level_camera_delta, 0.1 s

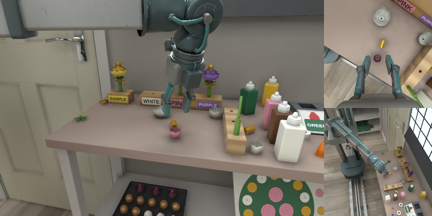R 33 194 476, -13 94 32, 93 0 37, 40. Base. Camera 1077, -1 38 92, 100 1 0

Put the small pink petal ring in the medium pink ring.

R499502495500499499500 B500500500
